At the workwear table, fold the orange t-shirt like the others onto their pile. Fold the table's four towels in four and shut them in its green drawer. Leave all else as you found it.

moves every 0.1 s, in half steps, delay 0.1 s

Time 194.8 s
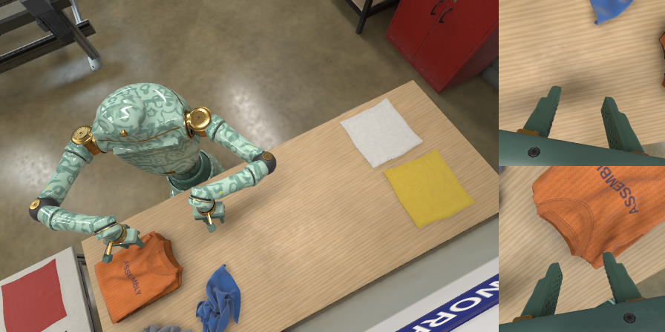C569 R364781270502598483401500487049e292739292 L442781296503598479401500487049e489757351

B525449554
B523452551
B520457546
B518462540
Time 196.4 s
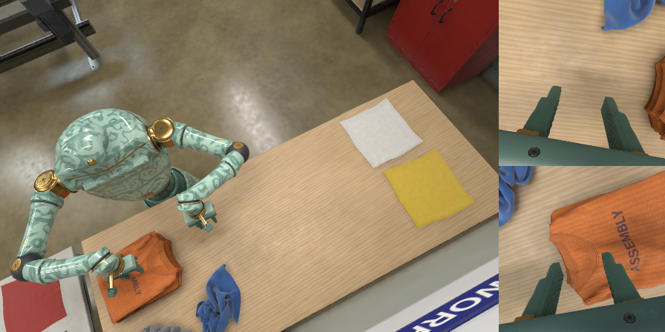C569 R365785249506599485408500460040e289742252 L437785292509598483411500455049e467760357

R456556506505498502495 L505554455504474505497
R457554507504498503500 L506556457504476505500
R458554509504498503495 L506554457504476503500e476538465
R457554507505498502500 L505554455504474503500
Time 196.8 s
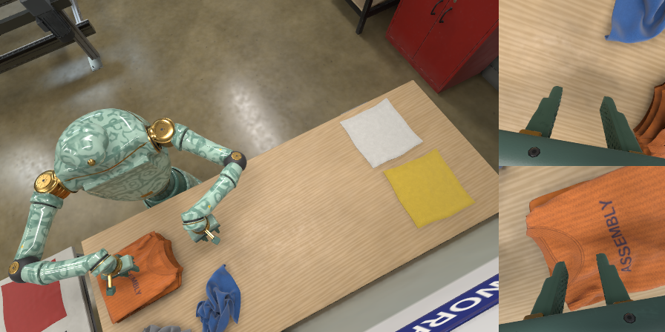C569 R356797250505599488409500458030e280750252 L438797282508599489421499439046e463766349

R457554507505498502495 L503554456504474503500
R457554507505498502500e461544506 L503554456504476503500
R460554508 L505554455502476504500
R471548505505498502500 L503552461502472504500
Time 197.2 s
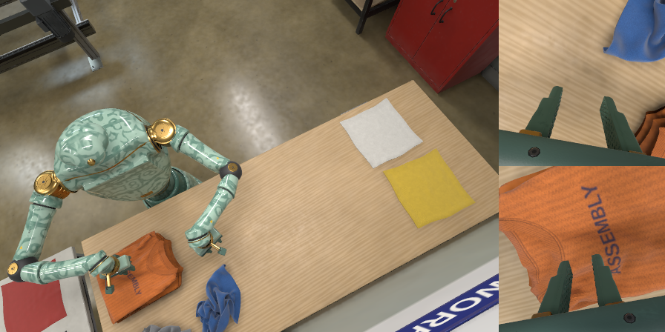C569 R347809252504600492410500457025e271759253 L439809272507600494434500425046e457773341

R485540501506498504500 L501546466503470505500
R491536500506500504500 L501546466503470505500
R492538502506500504500 L501546466503470505500
R491536500506500504500 L500544467501468506500
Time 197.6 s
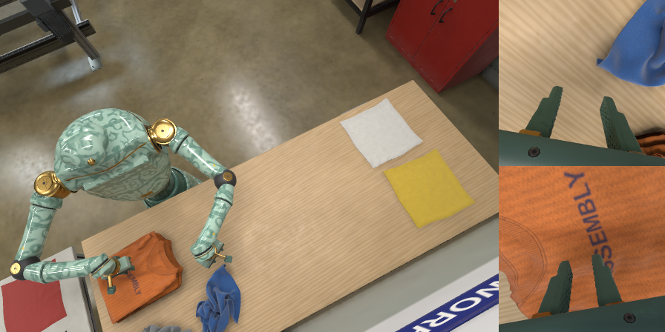C569 R344818252502600496410500456025e270763254 L439820264504600499451501413046e450776335

R491536500506500504500 L500542469501470506500
R496528500 L502534477500480504500
R498518501 L500524487500490500500
R499514503500500500500 L500518491499494498500
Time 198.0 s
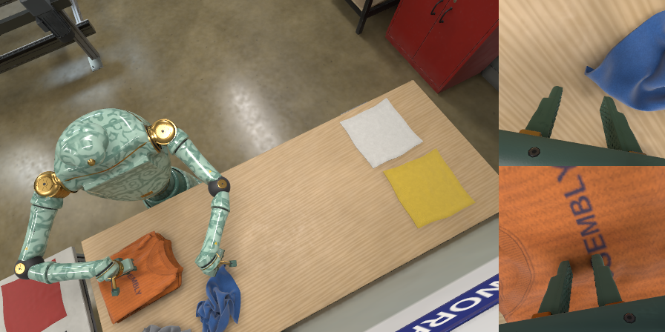C569 R342826252500600500410500456025e270767254 L439828258499600501468500405046e445778330

R499514503 L500518491497494499500
R500516500 L500520491498494501500
R500514500 L502518490500494500500
R500514500 L500518491500494500500
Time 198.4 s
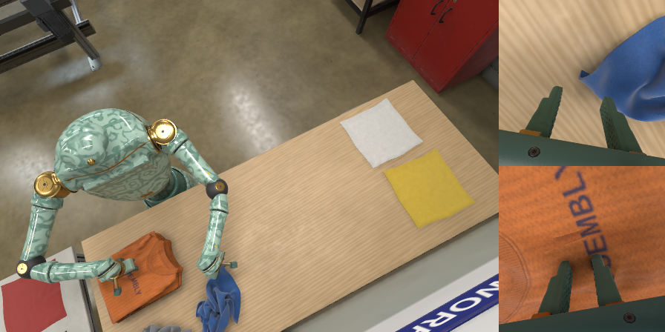C569 R342829252500600500410500456025e270769255 L440833256500600500472500404046e443780328

R499514503 L500516491499496498500
R499510503 L500510496
L500504500500498500500
hold
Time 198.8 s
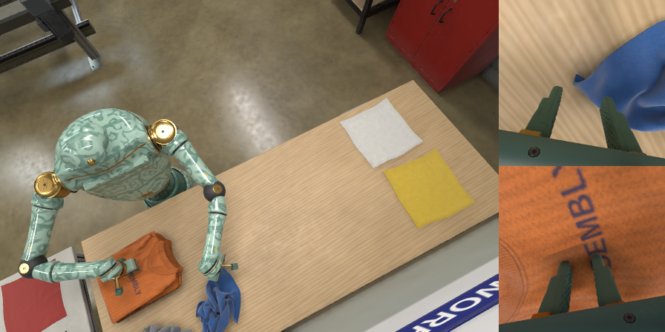C569 R342831252500600500410500456025e270770255 L440836255500600500475500403046e441780327

hold
R500480500
R500460500 L500498500
R501450502
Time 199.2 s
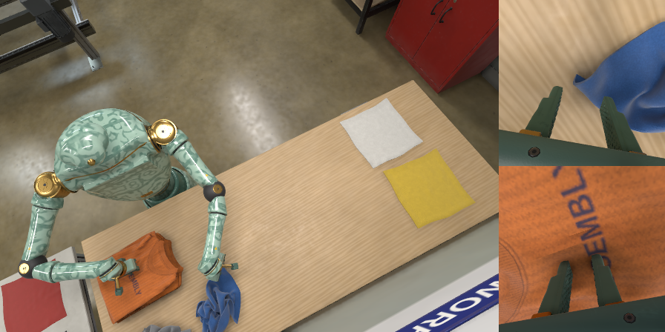C569 R342828252500600500410500456025e270767254 L440836255500600501476501403046e441780327

R501452506
R510466526
R522482549
R528490562
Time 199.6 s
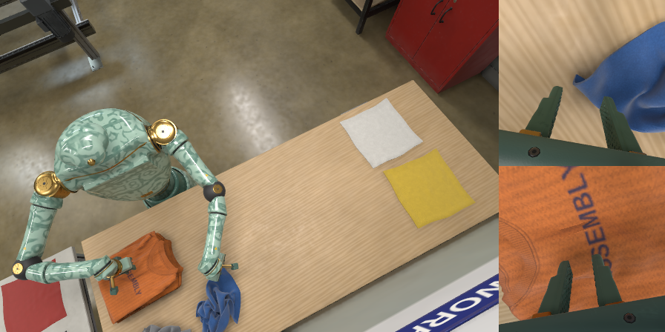C569 R344820256500600500410500456025e272763253 L440836255500600501476501403046e441780327

R529490564
R528490562
R528490562e540498496
R529490564
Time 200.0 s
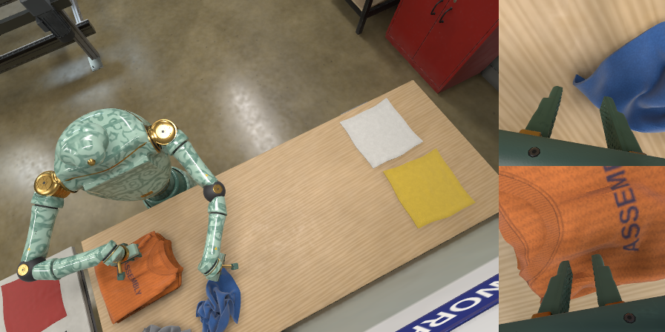C569 R350818269500600499410500456025e281761252 L440836255500600501476501403046e441780327

R525494561
R515504550
R507516541
R500522538
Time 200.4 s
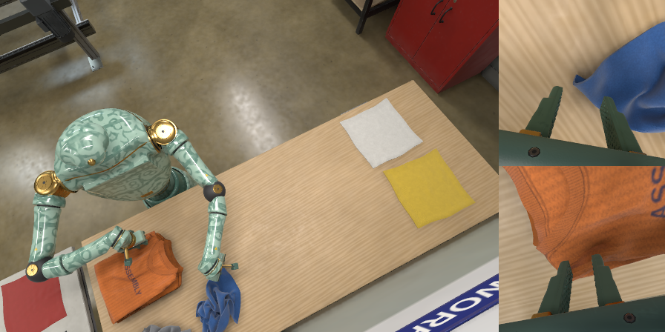C569 R354818281500600499410499456025e289761252 L440836255500600500476500403046e441780327

R500522536
R501520521
R502520508
R499522503
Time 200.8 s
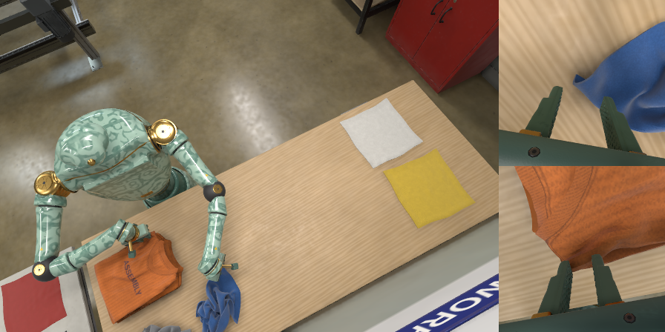C569 R355823287500600500410500456025e291764253 L440836255500600500476500403046e441780327

R498522501
R500520500
R500520500
R498520501
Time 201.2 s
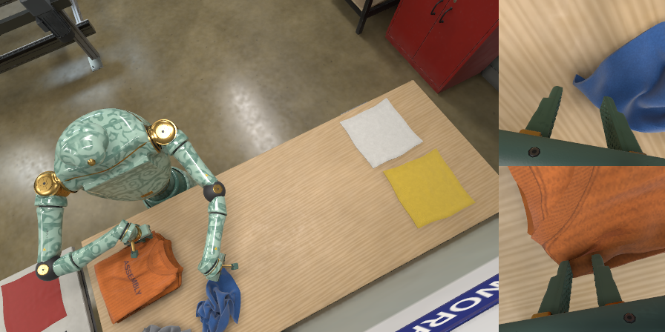C569 R355828287500600500410500456025e291768253 L440836255500600500476500403046e441780327

R498520501
hold
R500504500
hold
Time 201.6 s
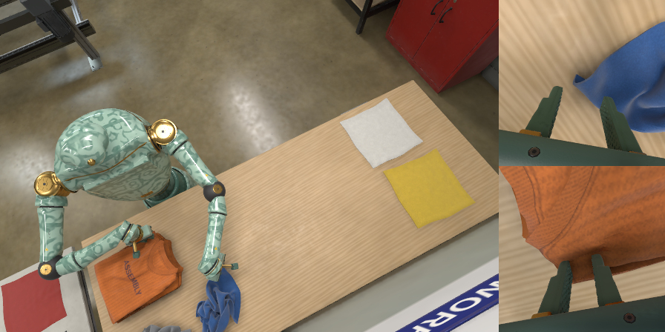C569 R355831287500600500410500456025e291769254 L440836255500600500476500403046e441780327

hold
R499472503e498488496
R499444503
R500432500
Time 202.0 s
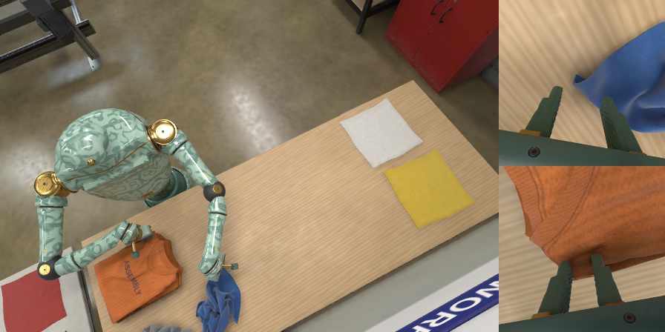C569 R355825287500600500410500456025e291766253 L440836255500600501476501403046e441780327

R499434498500500500509
R487438486497500499500
R477442471495500498508
R471446463494500496500
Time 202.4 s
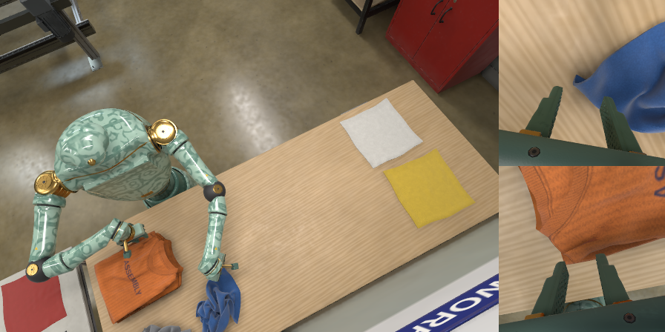C569 R352812284501600498410500456042e287755252 L440836255500600501476500403046e441780327

R471448463494500496508e453470500
R471446463494500496500e453470503
R473450467495500498500e458470505
R481468480496502500500
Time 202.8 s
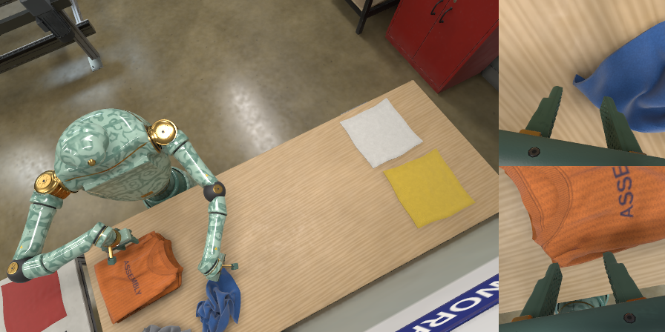C569 R346801276504600493410501456050e277748252 L440836255500600500476500403046e441780327

R493488495
hold
hold
R500500500 L497510499
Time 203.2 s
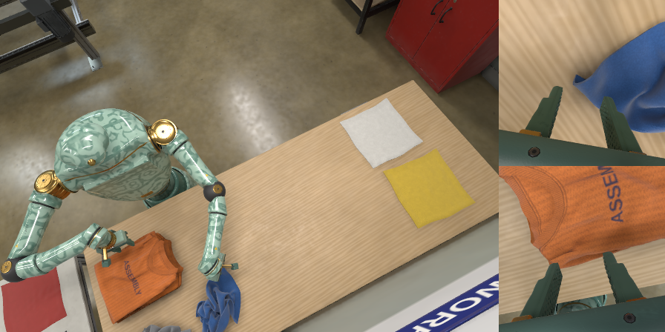C569 R345799275504600492410500457050e276747252 L440836255500600501476501403046e441780327

L497524499
L499530498
L501530497
L498528496
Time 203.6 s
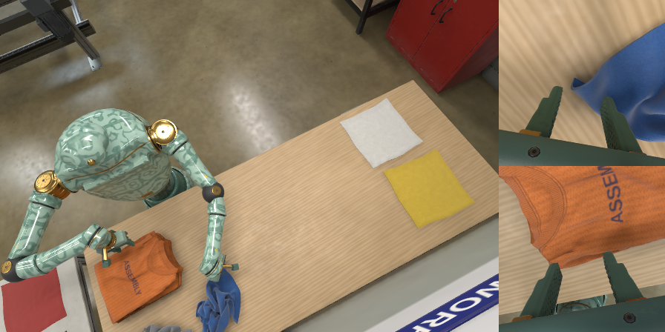C569 R345799275504600492410500457050e276747252 L440842254500600501476501403046e439783326

L498528496
L500528500
L501526502
L500514500
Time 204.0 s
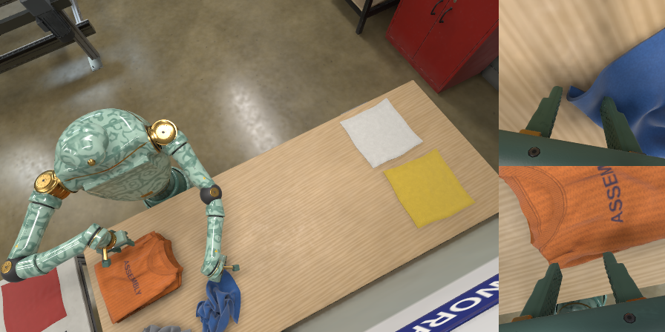C569 R345799275504600492410500457050e276747252 L439848254500600501476501403046e436784326

hold
hold
hold
L499504503500500500493
hold
